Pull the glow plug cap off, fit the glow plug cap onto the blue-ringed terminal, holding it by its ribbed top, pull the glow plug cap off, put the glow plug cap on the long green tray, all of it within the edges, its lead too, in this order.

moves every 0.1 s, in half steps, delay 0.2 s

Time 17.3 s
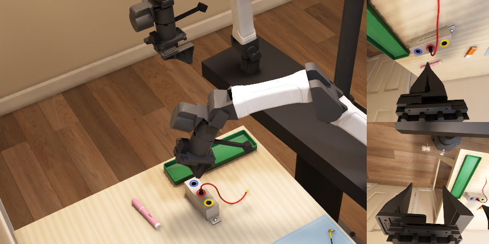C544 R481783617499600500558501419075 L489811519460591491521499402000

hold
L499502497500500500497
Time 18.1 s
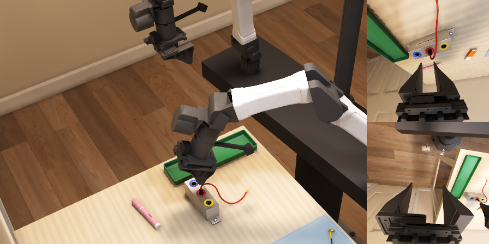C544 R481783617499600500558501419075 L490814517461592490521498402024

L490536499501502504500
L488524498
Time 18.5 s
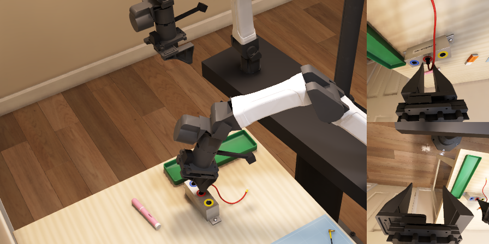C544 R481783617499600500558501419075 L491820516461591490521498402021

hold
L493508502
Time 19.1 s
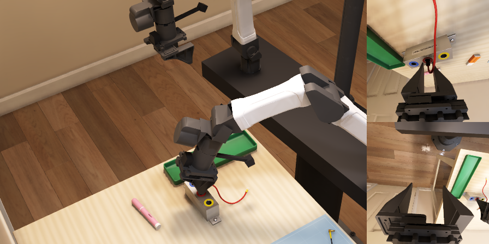C544 R481783617499600500558501419075 L490822516460591490521499402021

L497504501
hold
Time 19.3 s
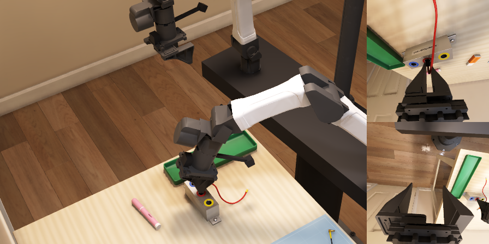C544 R481783617499600500558501419075 L490822516460591490521498402008

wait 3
L502494501502500501500
L504482501503498499500
L506476502
L506470502
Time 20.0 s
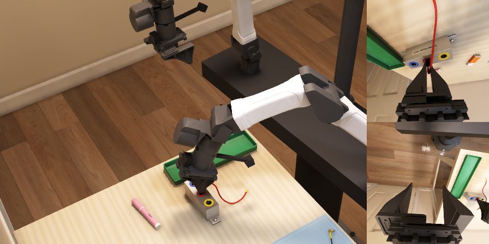C544 R481783617499600500558501419075 L490822516460591490521498402008

L508464503503498499500
L508462503
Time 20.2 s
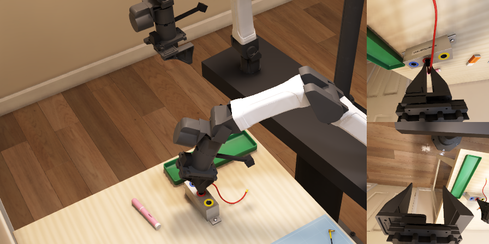C544 R481783617499600500558501419075 L490821516460591490521499402008

L509460503
L509464503
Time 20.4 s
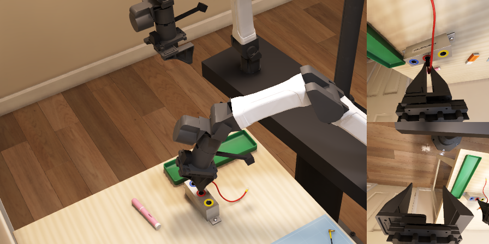C544 R481783617499600500558501419075 L490818516459591490521499402008

L508468507501498496500
L507474511499498496500
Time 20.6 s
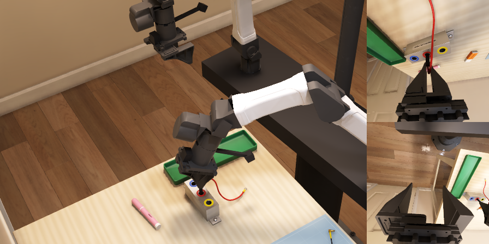C544 R481783617499600500558501419075 L490816516459591490521499402008

L501482517
L497490522
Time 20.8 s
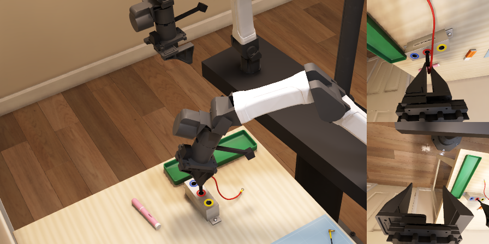C544 R481783617499600500558501419075 L489813517459591490521499402008

L493502527
L490510528499496496500
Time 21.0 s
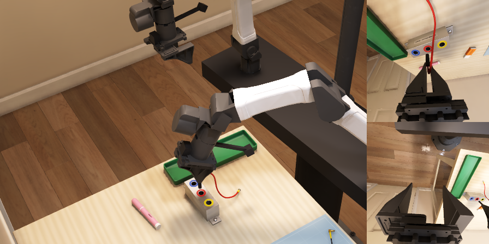C544 R481783617499600500558501419075 L489811518459591490521499402008

L487514527499496497500
L482516523499496502500
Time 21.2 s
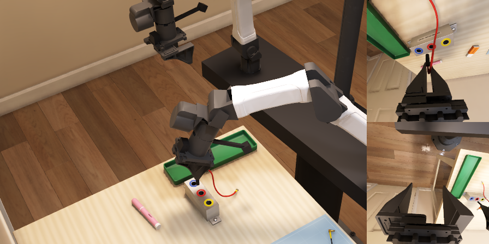C544 R481783617499600500558501419075 L487811521459591491521499402008

L483516520
L487516514
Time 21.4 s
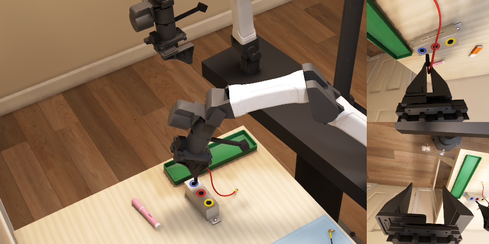C544 R481783617499600500558501419075 L486812523459591490521499402008

L486514510
L489510507
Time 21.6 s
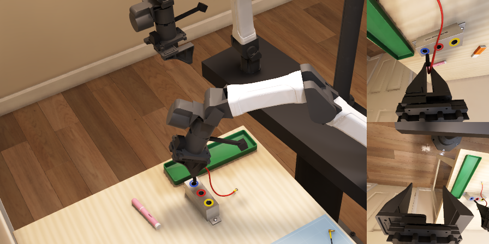C544 R481783617499600500558501419075 L485814524459591491521499402008

hold
L493504502
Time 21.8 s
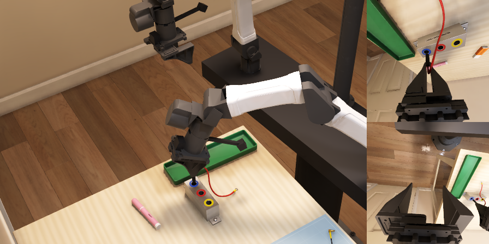C544 R481783617499600500558501419075 L485815525459591490521499402008

L494504500
hold
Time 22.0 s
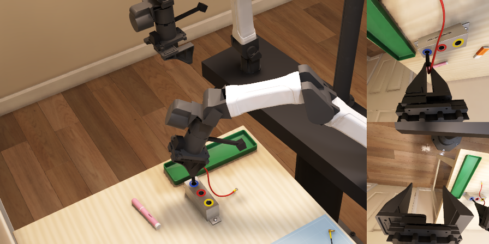C544 R481783617499600500558501419075 L485815525459591490521499402008

hold
L496504499
L498506499
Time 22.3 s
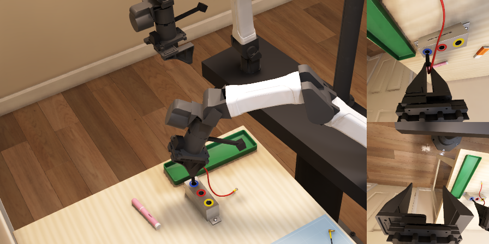C544 R481783617499600500558501419075 L485815525459591490521499402008

L498510499
L498512499499498504500
L496514501
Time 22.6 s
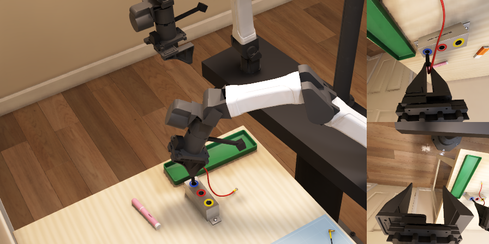C544 R481783617499600500558501419075 L485815525459591490521499402008

L494512500
L494510500499500504500
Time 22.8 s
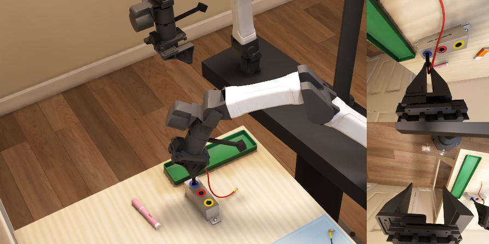C544 R481783617499600500558501419075 L485817525460591490521499402008

L494508498
hold
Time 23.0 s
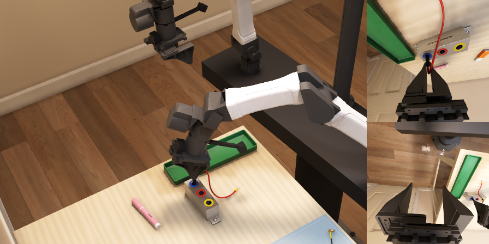C544 R481783617499600500558501419075 L485818525459591490521499402008

hold
hold
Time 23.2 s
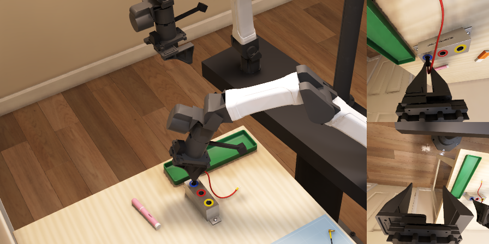C544 R481783617499600500558501419075 L485819525459591490521499402008

hold
L492502499
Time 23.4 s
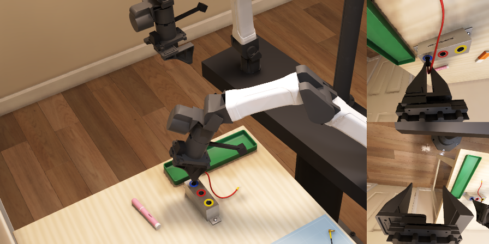C544 R481783617499600500558501419075 L485819525459591490521499402008

L490506499
L492514497499498502500
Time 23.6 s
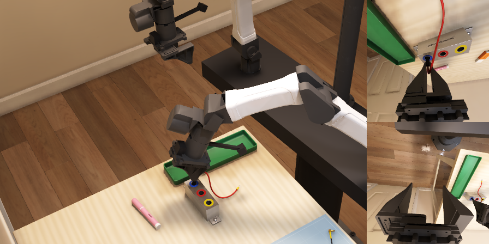C544 R481783617499600500558501419075 L485819525459591490521499402008

L496520494500498500500
L497520495
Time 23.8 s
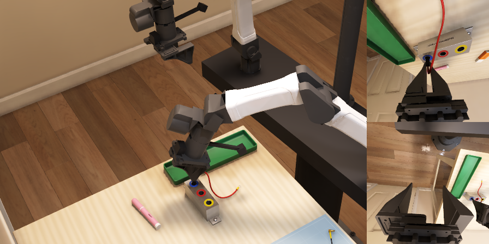C544 R481783617499600500558501419075 L485819525459591490521499402008

L499520496
hold
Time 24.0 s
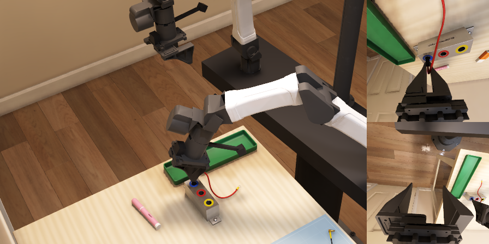C544 R481783617499600500558501419075 L485821525459591490522499402008

L498514499
hold
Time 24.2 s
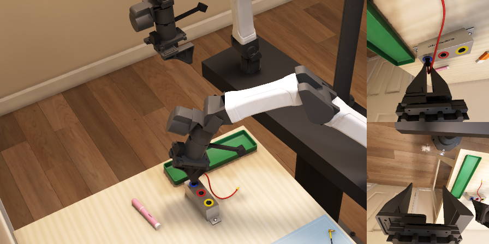C544 R481783617499600500558501419075 L485821525459591490522499402008

hold
L496518499
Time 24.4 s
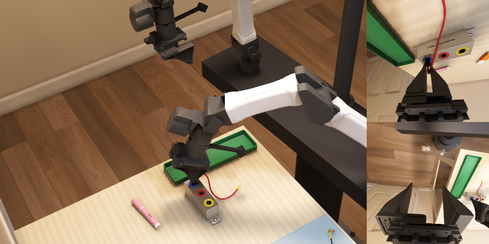C544 R481783617499600500558501419075 L485822524459591490522499402008

L496526499
L494534498
L496540499
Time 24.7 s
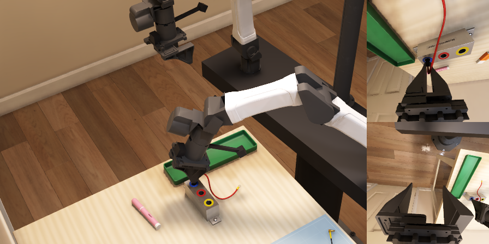C544 R481783617499600500558501419075 L485822525459591490522499402008

L496546499
L496550499
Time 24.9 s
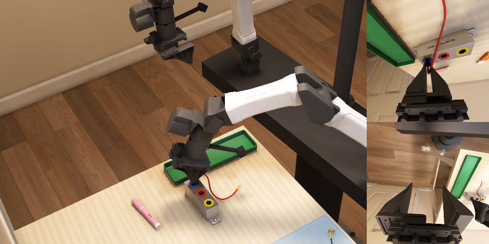C544 R481783617499600500558501419075 L485822524459591490522499402008

L499546497
L501542498499498497500
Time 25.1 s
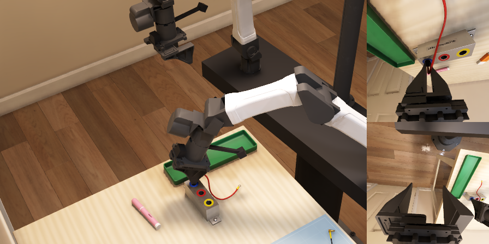C544 R481783617499600500558501419075 L485824524459591490522499402008

L503522499499498496500
L505502497
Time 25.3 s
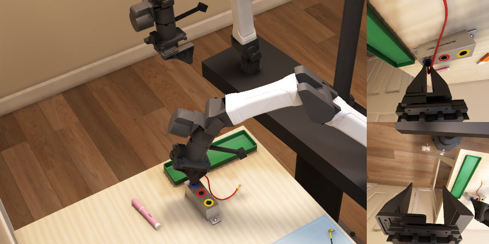C544 R481783617499600500558501419075 L485824524458590490522499402008

L505492497
L504486499
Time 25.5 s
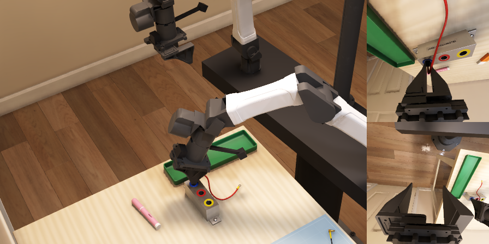C544 R481783617499600500558501419075 L485824524458590490522499402008

L504488499
hold
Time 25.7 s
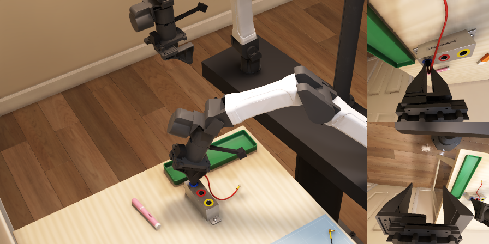C544 R481783617499600500558501419075 L485823524459591490522499402008

hold
L505494497
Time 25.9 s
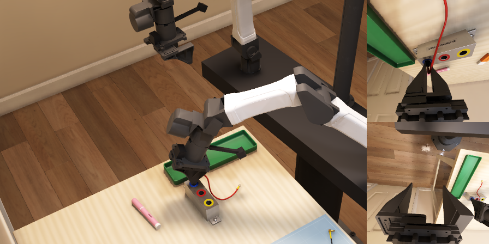C544 R481783617499600500558501419075 L485823525459591490522499402008

hold
L505496497500500500500
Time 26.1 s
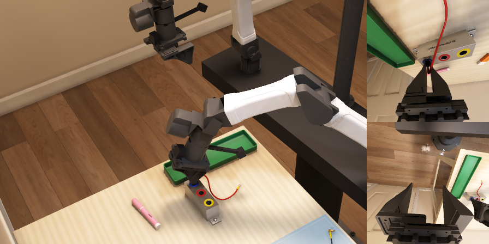C544 R481783617499600500558501419075 L485822525459591490522499402008

L502500501
L501504503500502500513
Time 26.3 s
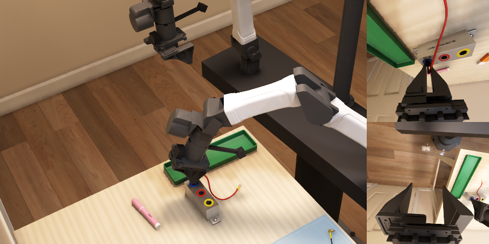C544 R481783617499600500558501419075 L485822524459591490522499402008

hold
L499504502
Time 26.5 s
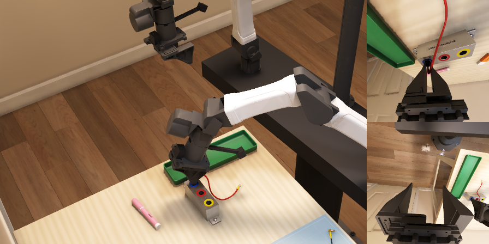C544 R481783617499600500558501419075 L485823525459591490522499402021

L499502502
hold
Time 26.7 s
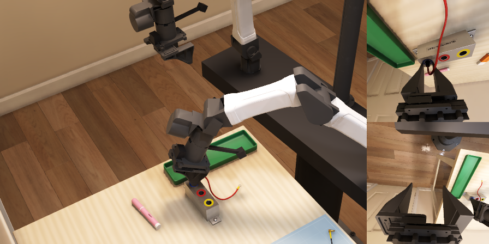C544 R481783617499600500558501419075 L485823525459591490522499402021

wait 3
L500502500500502500479
hold
hold
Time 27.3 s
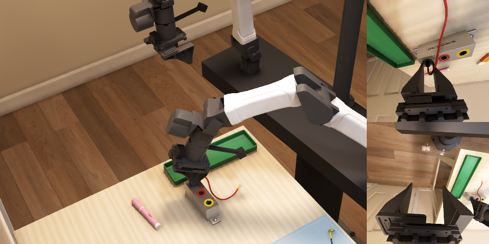C544 R481783617499600500558501419075 L485823525459591490522499402017

hold
L499500502
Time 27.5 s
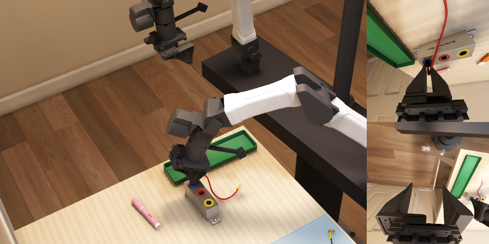C544 R481783617499600500558501419075 L485823525459591490522499402008

L502492501
L504486501
L504480501499502497500
L506472500
L509464499499500496500
L511452498
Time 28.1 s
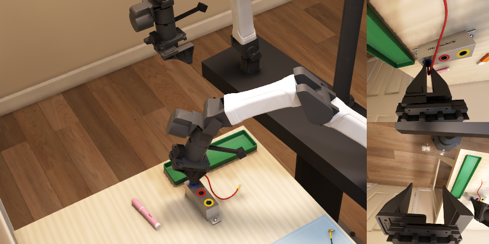C544 R481783617499600500558501419075 L485822525459591490522499402008

L513436500499496497500
L516424503499492497500
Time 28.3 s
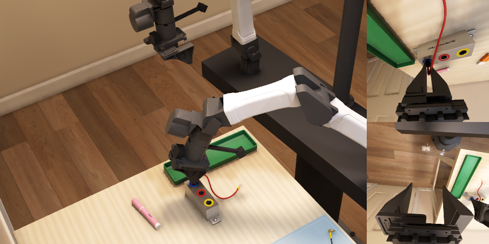C544 R481783617499600500558501419075 L485821525460591490522499402008

L520418509497486497500
L526414515496482499500
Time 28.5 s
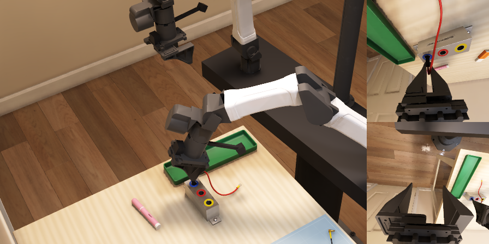C544 R481783617499600500558501419075 L484816525459591490522499402008

L538414532496480499500
L548422544496478499500
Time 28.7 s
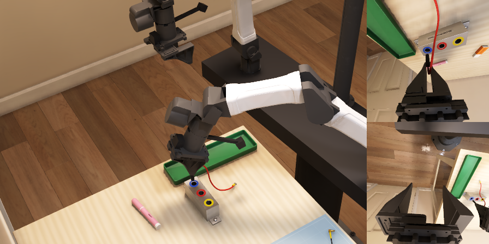C544 R481783617499600500558501419075 L484810526458590489524499403008

L556432559496476499500
L560442571496474499500
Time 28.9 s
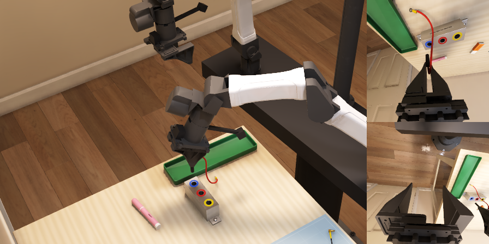C544 R481783617499600500558501419075 L486803529457590487527499404008

L566452579496474501500
L568460586496474501500
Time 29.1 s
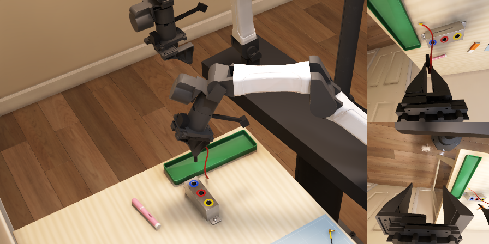C544 R481783617499600500558501419075 L489798534457589485530499405008

L568468591495476503500
L565474590497476503500
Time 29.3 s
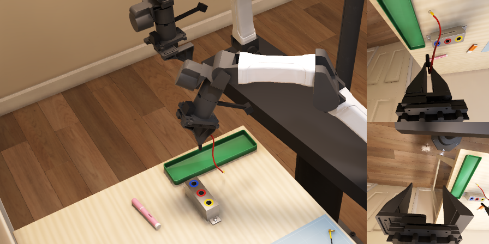C544 R481783617499600500558501419075 L493794541458589483534498406008

L559484581497478503500
L549488567
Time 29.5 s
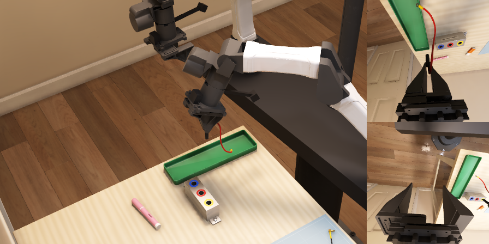C544 R481783617499600500558501419075 L498792549458589481537498407008

L536494548
L524496529
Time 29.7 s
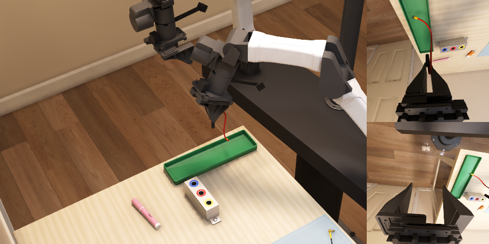C544 R481783617499600500558501419075 L502791556458588480540498408008

L514496513
hold
